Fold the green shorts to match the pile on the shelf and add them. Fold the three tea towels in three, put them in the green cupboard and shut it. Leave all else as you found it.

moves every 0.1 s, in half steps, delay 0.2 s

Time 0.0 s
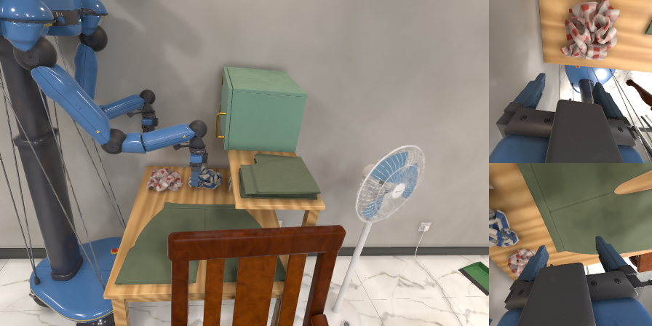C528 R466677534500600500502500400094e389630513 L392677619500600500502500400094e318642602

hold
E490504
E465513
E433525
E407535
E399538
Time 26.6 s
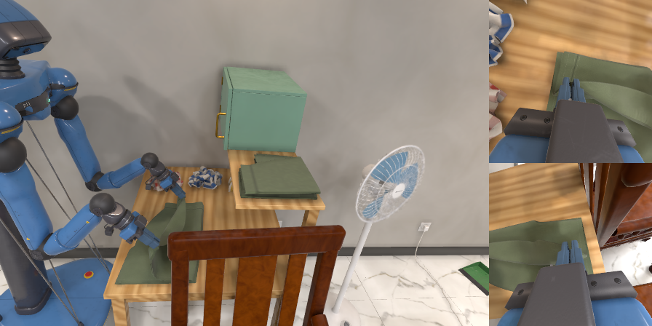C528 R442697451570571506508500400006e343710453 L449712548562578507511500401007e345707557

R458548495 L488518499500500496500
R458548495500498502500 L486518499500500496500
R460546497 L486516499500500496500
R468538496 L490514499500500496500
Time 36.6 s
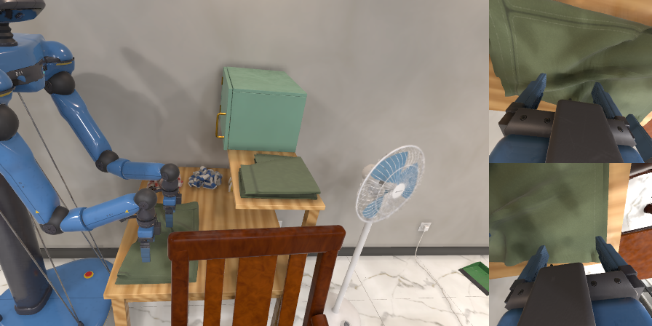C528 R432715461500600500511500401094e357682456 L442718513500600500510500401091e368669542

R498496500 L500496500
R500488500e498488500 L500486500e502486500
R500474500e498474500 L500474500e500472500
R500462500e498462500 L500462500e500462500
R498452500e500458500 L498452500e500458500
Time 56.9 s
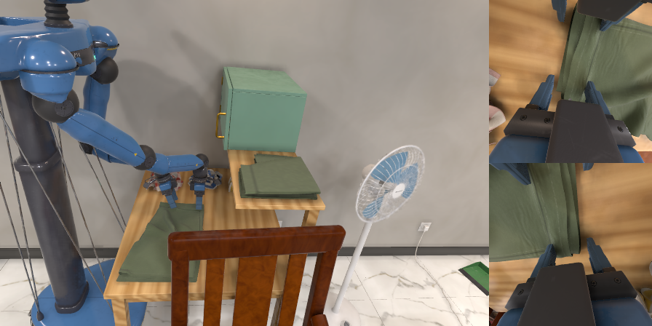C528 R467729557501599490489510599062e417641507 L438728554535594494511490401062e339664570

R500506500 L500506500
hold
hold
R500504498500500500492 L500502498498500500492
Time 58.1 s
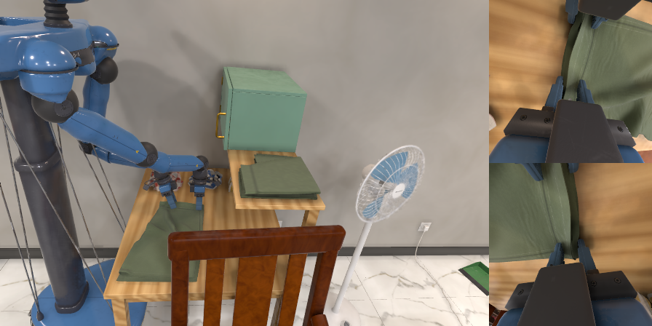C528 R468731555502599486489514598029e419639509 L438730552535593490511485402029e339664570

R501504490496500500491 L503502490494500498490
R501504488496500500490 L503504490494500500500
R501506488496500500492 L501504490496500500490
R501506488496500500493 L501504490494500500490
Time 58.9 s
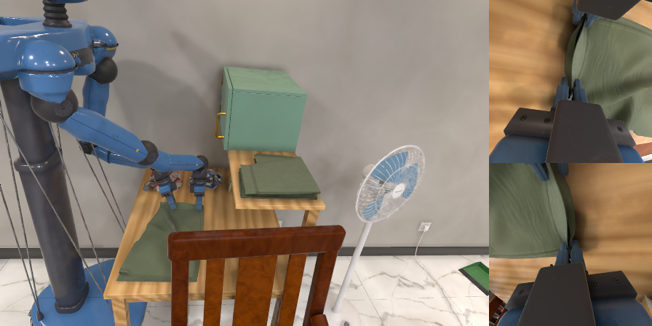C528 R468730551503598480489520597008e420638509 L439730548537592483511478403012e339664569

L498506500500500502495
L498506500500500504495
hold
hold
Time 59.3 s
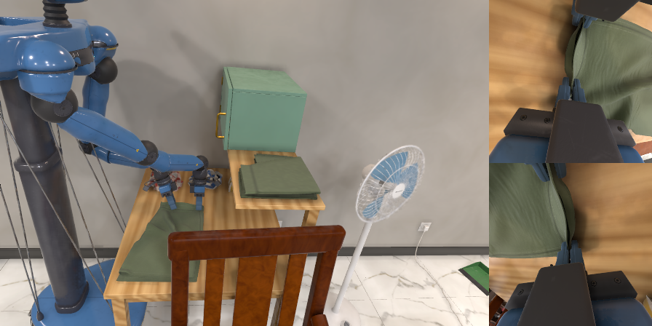C528 R468730551503598479490521597006e420637509 L439729548537591482510477403008e339664569

hold
R499498492502500502500 L496496498504500502500
R499486488506500502500 L495484492508500501500
R499468484508500501500 L495470486510500503500
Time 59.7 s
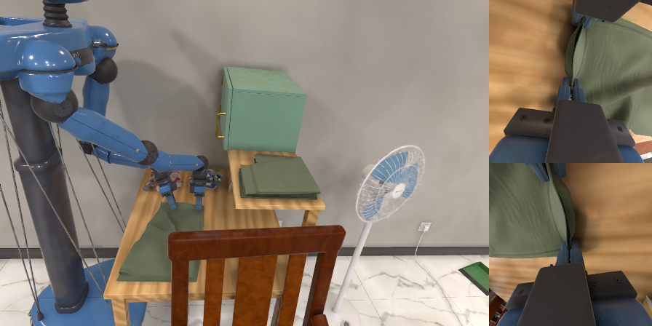C528 R468730551503598479489521597006e420637509 L439729548537591482510477403008e340664569

R498452480510500501500 L496458480512500503500
R496448474510504501500 L496452476512504501500
R494450470508506499500 L494452476510506501500
R496450468508508499500 L494454478508508501500
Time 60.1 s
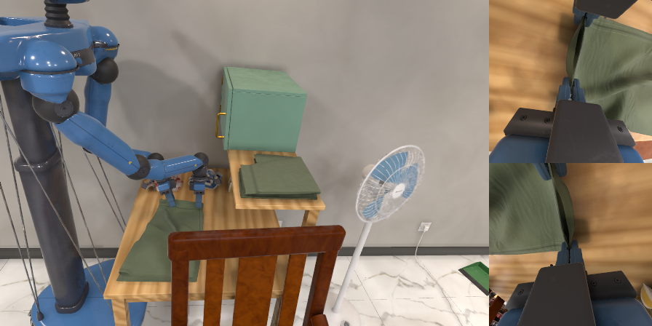C528 R468722547501599486490514598006e414648500 L438722544536593490510485402007e340664572

R495452466508508501500 L494456478508508501500
R495454466508508501500 L494456476508508501500
R493456466508508501500 L494456474508508501500
R493454466508508501500 L494456474508508501500
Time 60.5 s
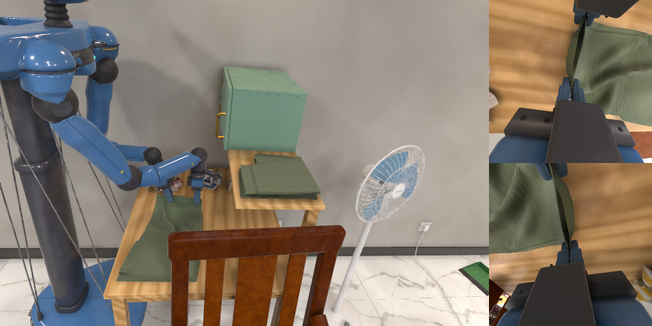C528 R467712540501600492495508600006e408655491 L437712539535594494505492400007e344665575

R496456468508508499500 L494456476508508499500
R496464474506508500500 L494464480506508500500
R497476482504506502500 L495476486504506502500
R497488492 L498486494
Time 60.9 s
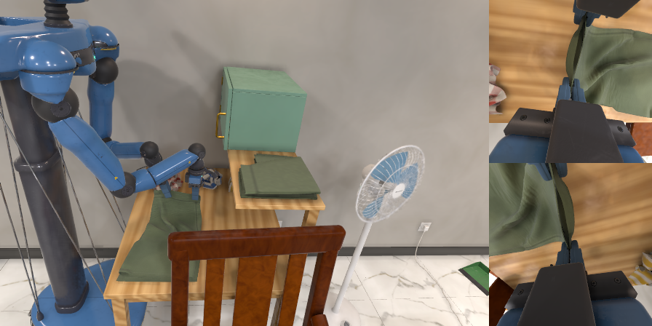C528 R465702533501600499501501600006e405659484 L436702534535594498499498400007e348666575

R500496498 L500496498502500500500
L500500500
hold
hold
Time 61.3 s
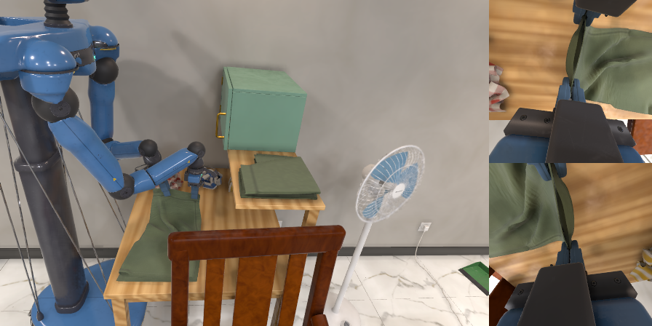C528 R465699531500600500503500600006e405659483 L436700532534594499497500400007e351666574

hold
R500496500 L500496500
R500486500e500486500 L500486500e500486500
R500472500e500470500 L498472500e500470500
R500460500e500460500 L498460500e500460500
R498450500e500458500 L498450500e502460498
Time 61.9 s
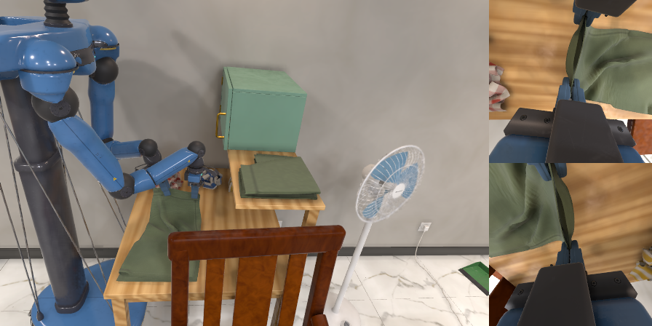C528 R465698531500600500503500600006e405658483 L436698533534594499497500400007e351665574

R500448500e502458502 L498448500e504460498
R500456500e500460500 L500456500e502462498
R500460500e500460500 L500460500e500460500
R500460500e498460500 L500460500e500460500
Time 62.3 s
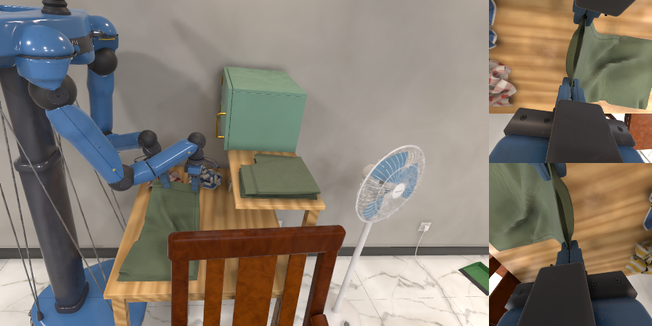C528 R465688531500600500503500600006e405649483 L435688533534594499497500400007e351656574

R500462500e500460500 L498460500e500460500
R500460500e500460500 L498458500e500460500
R500458500e500460500 L498458500e500460500
R500460500e500460500 L500462500e500460500
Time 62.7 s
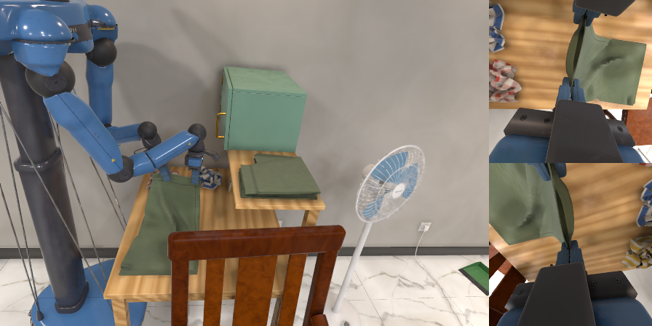C528 R465679531500600500503500600006e405640483 L436679532534594499497500400007e351648574

R500462500e498460500 L500462500e500460500
R500464500e498460498 L500462500e498460500
R500472500e498462498 L498470500e496460502
R500484498e498478498 L498486500e496474502
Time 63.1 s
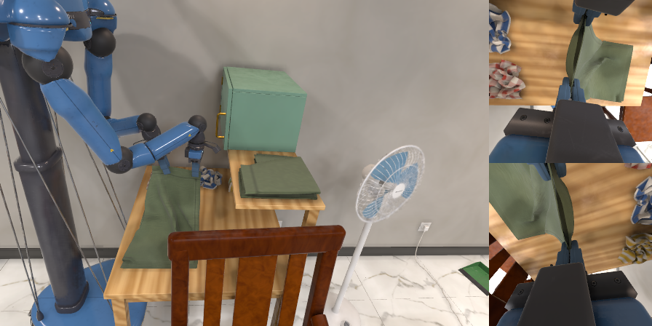C528 R465669532500600500503500600006e405629483 L436669532534594499497500400007e351636574

hold
R500498500
R500498502
hold
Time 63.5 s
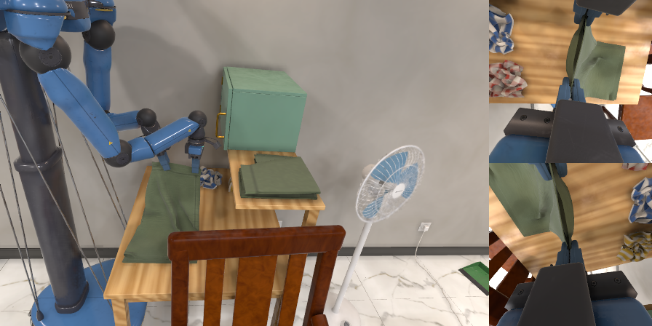C528 R465666531500600500503500600006e405626483 L435666532534594499497500400007e351633575

hold
hold
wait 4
R501490490504506498500 L502490496504506500500
R502480476510512495500 L505478490510512497500
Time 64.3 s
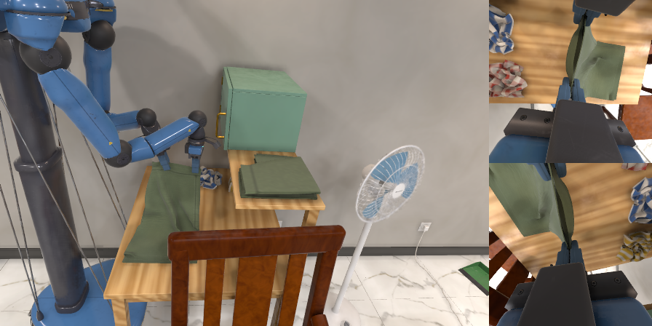C528 R465666531500600500503500600006e405626483 L436666532534594499497500400007e351633574

R503470462516518495500 L509468481516518497500
R504462454518524495500 L512460475518524495500
R506458449520526494500 L514458473520526494500
R506458449520524494500 L514458475522526494500
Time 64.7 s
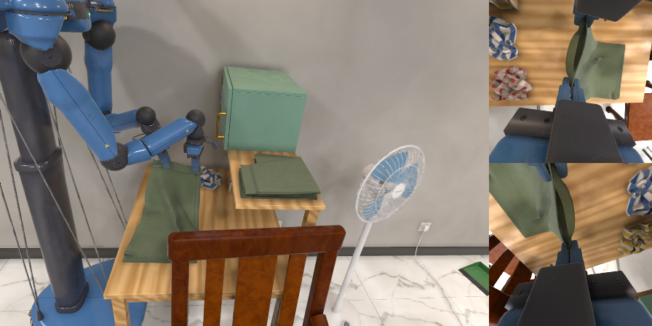C528 R466661525503600509514491599006e401629476 L437661530536593503486509401007e356634572

R506458451520524494500 L514456475520526494500
R508458453520526494500 L516456477520526494500
R510458453520526494500 L518456477520526494500
R512456453519526492500 L520456476519524492500
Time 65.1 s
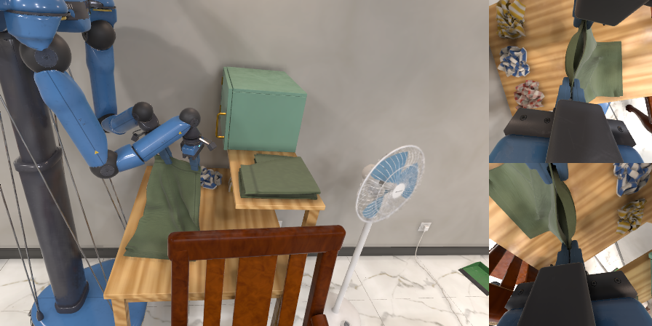C528 R467653515510597521530477593006e397631470 L440653524541591509470522407007e362634568

R515454455519524492500 L524454476519524492500
R517454457519524490500 L528452476521524490500
R521452456517524489500 L532450477521524486500
R525448456517522485500 L538448477519522485500
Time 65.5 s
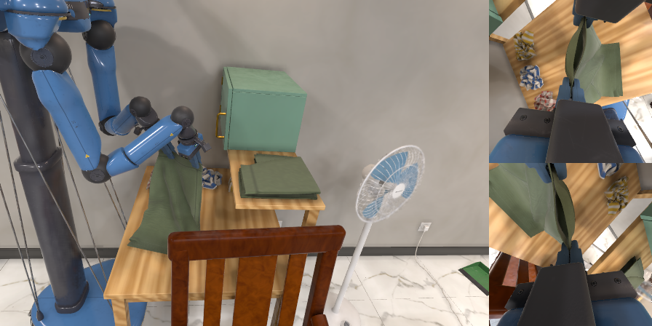C528 R470642504522591534547459579006e393632464 L446642519549586514453540421007e371634558

R529446460519520483500 L542446477517520483500
R531446462519520483500 L544444477517522483500
R531444462519522483500 L546444476519522483500
R533444461517522481500 L546444476519520481500
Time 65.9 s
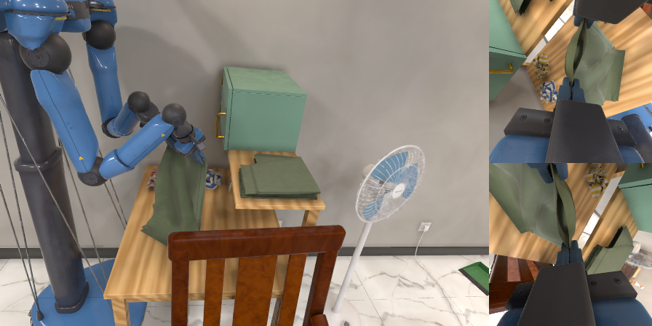C528 R476630494538582542553443563006e393633461 L455630513562577516447556437007e377632551

R531442464517520481500 L544440477519520481500
R529438466519520483500 L542438479519522481500
R528434470519520483500 L541434481517520481500
R528430472517518481500 L539430481517516481500
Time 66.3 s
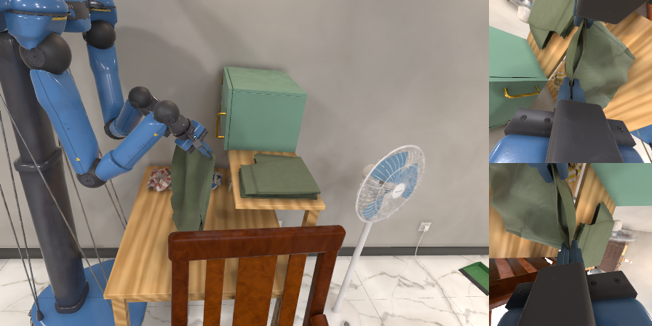C528 R483619487554572544553430548006e393633459 L464619509572567516446569452007e381631546

R528422474515512481500 L535422483517512481500
R526414476515506481500 L533414483515508481500
R523408480512506479500 L529408486512504479500
R519406483512506479500 L525406488512504479500
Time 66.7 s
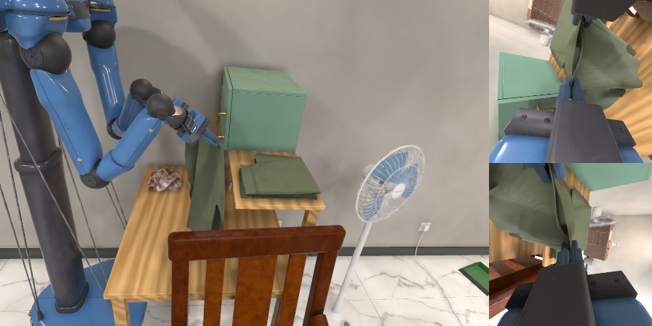C528 R489603480569557545548418532006e398631457 L472604504583554514452582469007e387628540

R517406487512504479500 L521404490512506479500
R515404487512504479500 L519404490512504479500
R513404489513504481500 L517404491511504481500
R511406487511506483500 L515404491511506481500
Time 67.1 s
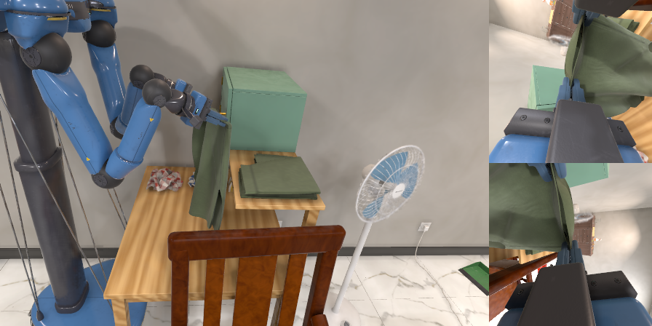C528 R494580476579539547533408521006e411627453 L479580501592538515466592480007e395621529

R509406487509506485500 L513404491509506483500
R505406488507506485500 L511406491507504485500
R503404488507506485500 L509406491507504485500
R503406488507506485500 L511406491507508485500
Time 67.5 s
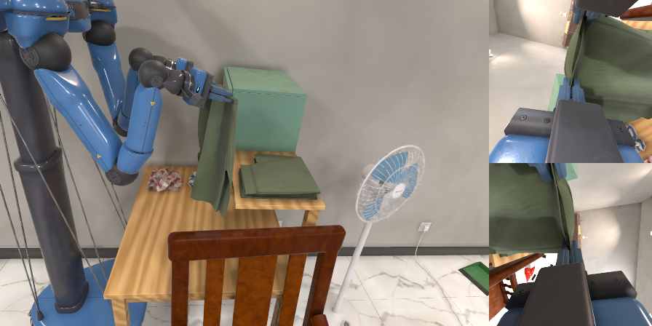C528 R496559473585526547523403512006e425619450 L483559499596525513477596487007e402613520

R509408487507512487500 L519408492507512485500
R515412489507518487500 L532412496505516488500
R525422490503524490500 L548422496503524492500
R531436490502528494500 L558436500504530494500
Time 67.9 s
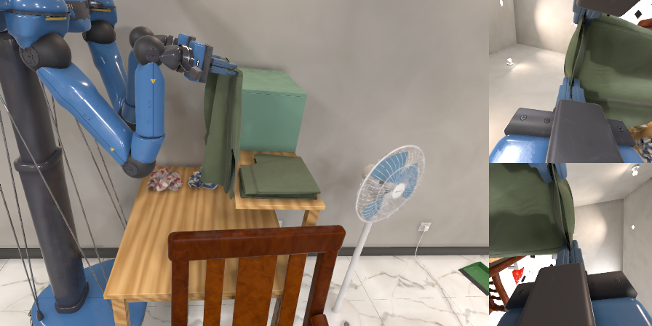C528 R498541470589516542514401507006e435611448 L486541497598516509485599493007e408606515

R527454492502526496500 L550454502502526494500
R520468494502520498500 L536468501500518496500
R508482495 L518482499500510498500
hold
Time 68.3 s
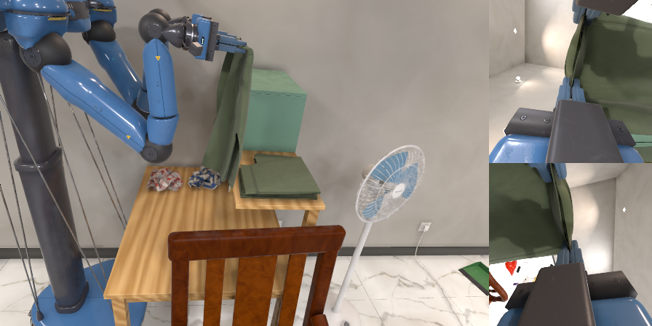C528 R504527468596511525510401503006e446600453 L497527496599511490489599497007e420597518

R496498494500502498500
hold
hold
hold
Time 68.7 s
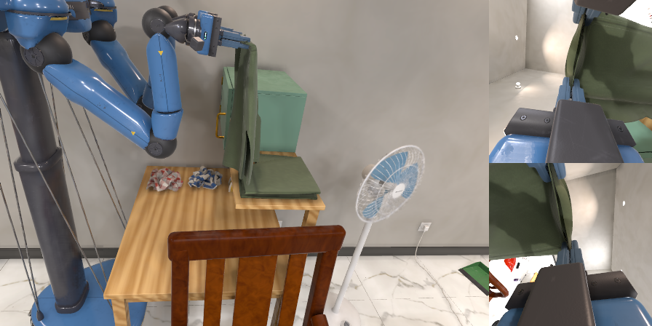C528 R505525467597510520510401502006e447599456 L500525496598510486489599498007e423595519

hold
L498498504
R498498502
hold
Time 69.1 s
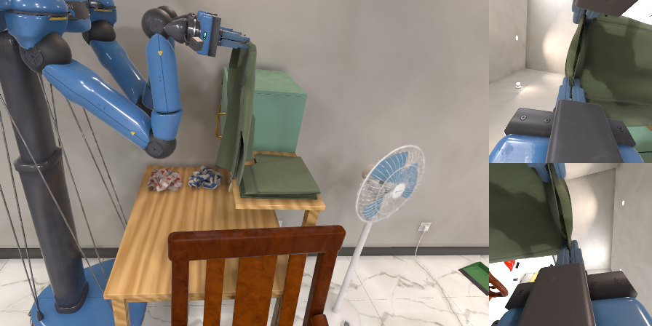C528 R505525468597510520510401502006e447599456 L500525496598510486489599498007e423595519

L498498500
hold
hold
hold
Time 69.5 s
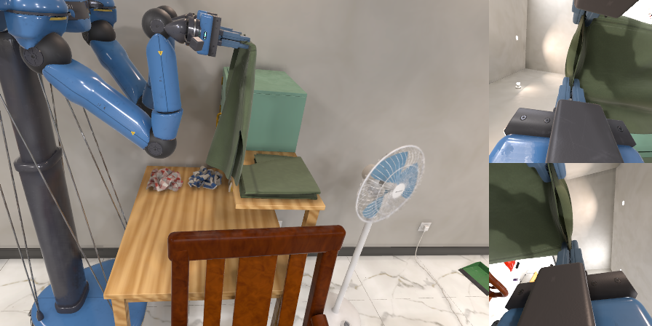C528 R505525468597510520510400502006e447599456 L500525496598510486489599498007e423595519

R498498500 L498498502
hold
hold
hold
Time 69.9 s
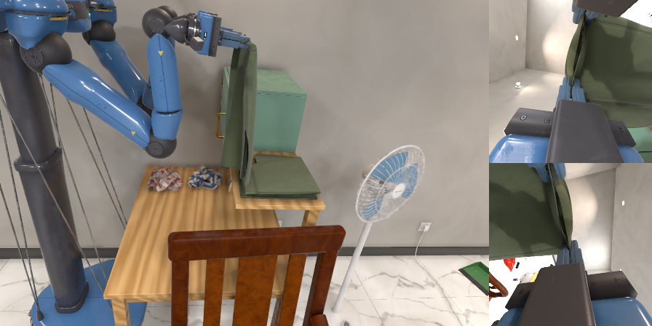C528 R505525468597510520510401502006e447599456 L500525497598510486489599498007e423595519

hold
hold
hold
hold
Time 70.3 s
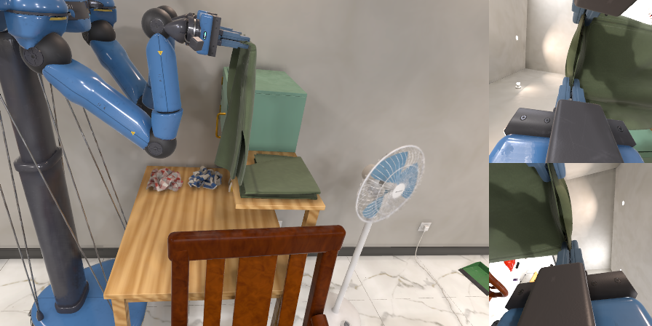C528 R505525468597510520510400502006e447599456 L500525496598510486489599498007e423595519

hold
hold
hold
hold
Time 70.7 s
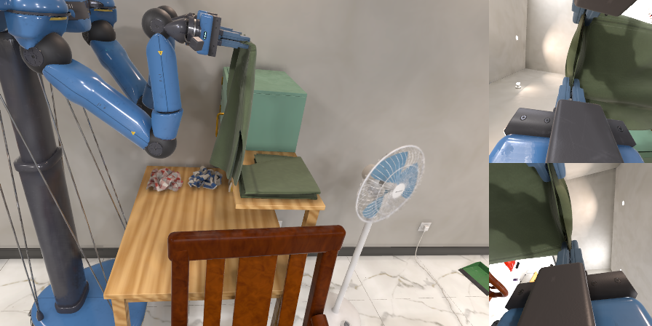C528 R505525468597510520510401502006e447599456 L500525497598510486489599498007e423595519

hold
hold
hold
hold
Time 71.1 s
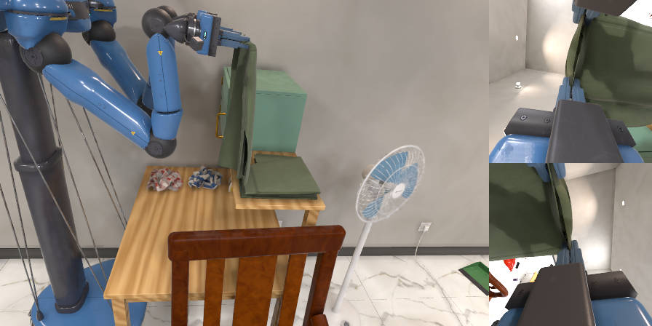C528 R505525468597510520510401502006e447599456 L500525497598510486489599498007e423595519

hold
hold
hold
hold
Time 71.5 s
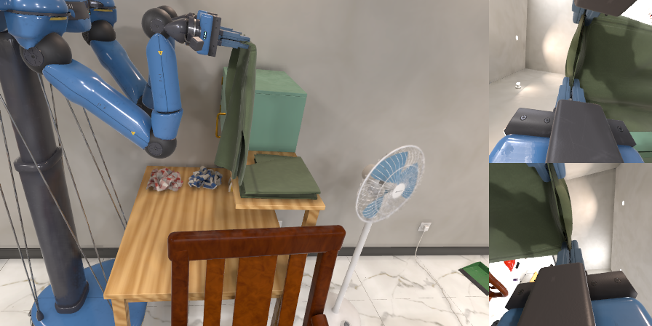C528 R505525468597510520510401502006e447599456 L500525497598510486489599498007e423595519

hold
hold
hold
hold
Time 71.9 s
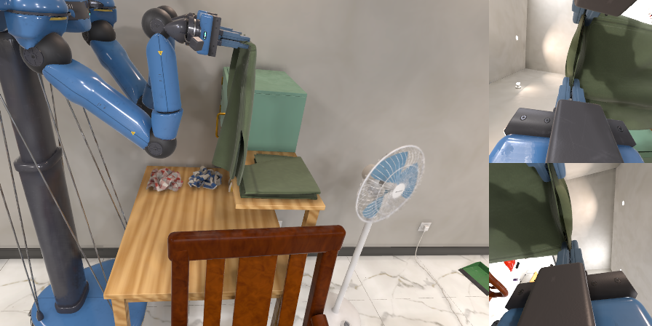C528 R505525468597510520510401502006e447599456 L500525497598510486489599498007e423595519

hold
hold
hold
hold
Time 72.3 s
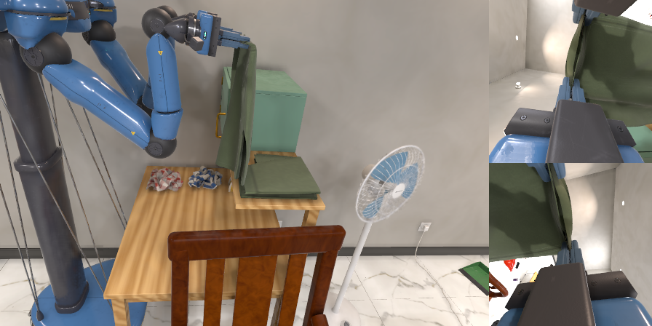C528 R505525468597510520510401502006e447599456 L500525497598510486489599498007e423595519

hold
hold
hold
hold
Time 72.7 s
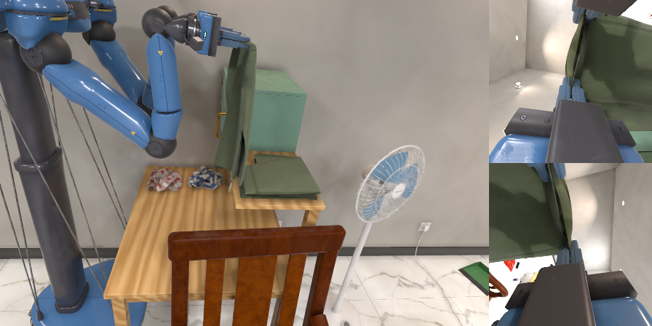C528 R505525468597510520510401502006e447599456 L500525497598510486489599498007e423595519

hold
hold
hold
hold
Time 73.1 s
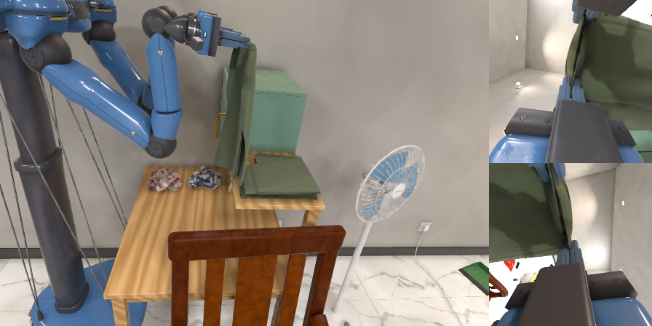C528 R505525468597510520510401502006e447599456 L500525497598510486489599498007e423595519

hold
hold
hold
hold
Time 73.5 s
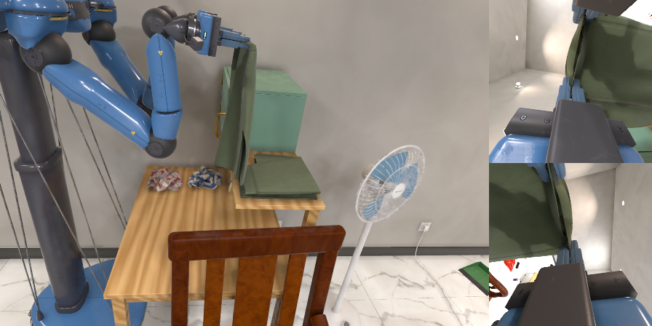C528 R505525468597510520510401502006e447599456 L500525497598510486489599498007e423595519

hold
hold
hold
hold
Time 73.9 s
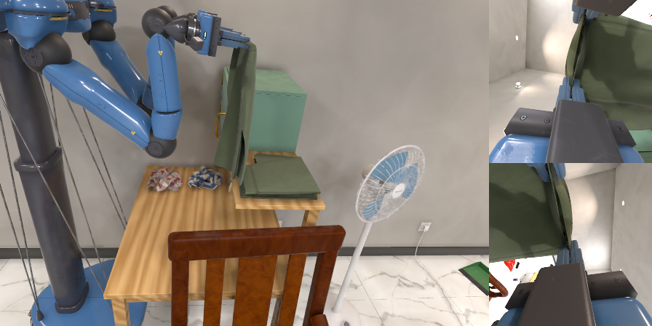C528 R505525468597510520510401502006e447599456 L500525497598510486489599498007e423595519

hold
hold
hold
hold
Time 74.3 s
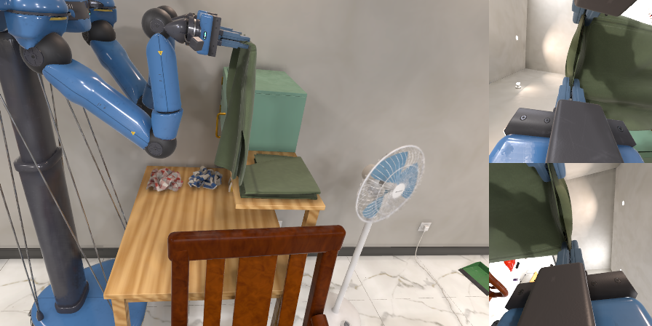C528 R505525468597510520510401502006e447599456 L500525497598510486489599498007e423595519

hold
hold
hold
hold
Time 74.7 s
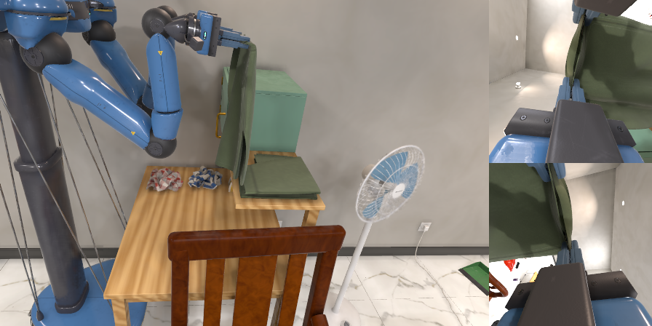C528 R505525468597510520510401502006e447599456 L500525497598510486489599498007e423595519

hold
hold
R507502508500502500500 L509500509500502500500
R517504517500504502500 L523504518500504500500
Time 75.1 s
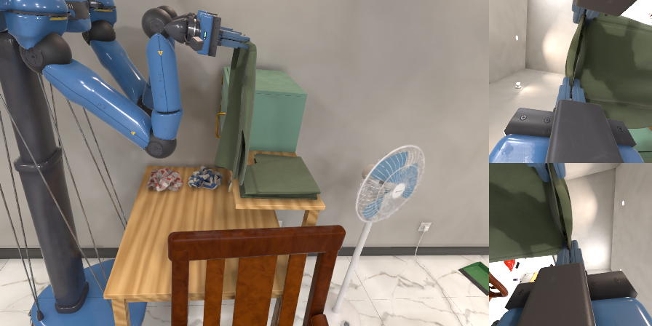C528 R505525468597510520510401502006e447599456 L500525497598510486489599498007e423595519

R530508526500506504500 L538508527500506502500
R541512533498508504500 L547512535500508504500
R544518531498508504500 L551518534498508504500
R546526525500508504500 L552526526498506504500
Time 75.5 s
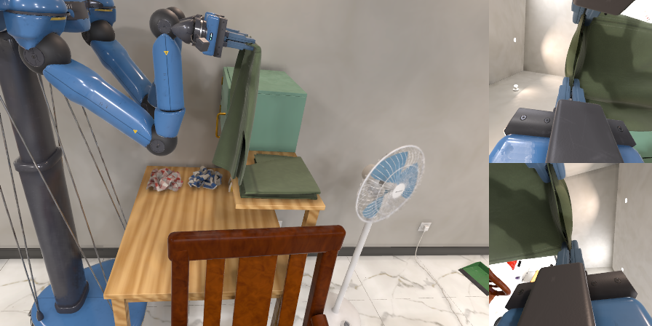C528 R510526472598512517512401502006e447599460 L506526500598512482488599498007e426595524

R545532515500506504500 L549532516500504504500
R543536509498504504500 L547538510500504506500
R542538505498504504500 L547540506500504506500
R544538505500502506500 L549538506498502504500
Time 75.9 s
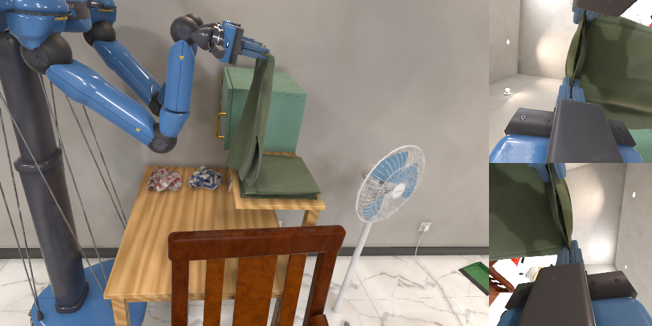C528 R521533477598516512516401502006e445600467 L518533506596516478483599498007e431596533

R549536506500502504500 L549536506498502504500
R551534506500502504500 L551536508500502504500
R552532504 L553532506
R554530502500500502500 L554530504500500502500
